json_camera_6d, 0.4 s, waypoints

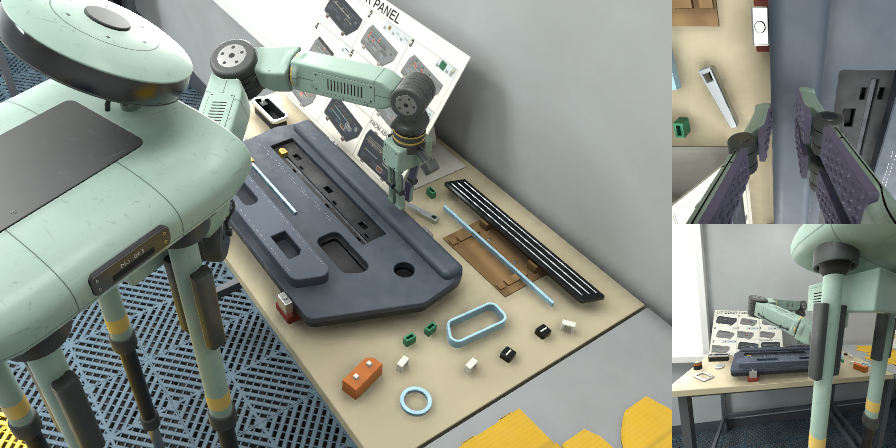R 140 -59 1465, -1 73 69, -84 37 -40, 18. Base. Camera 1903, 0 -72 -69
{"arm": {"position": [0.140, -0.059, 1.465], "rotation": [0.543, 0.583, -0.604, -0.840, 0.367, -0.401], "gripper": 0.018}, "base": [0.000, 0.000, 0.000]}

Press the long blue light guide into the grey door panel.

{"arm": {"position": [0.298, -0.012, 1.437], "rotation": [0.543, 0.581, -0.607, -0.840, 0.374, -0.394], "gripper": 0.018}, "base": [0.000, 0.000, 0.000]}
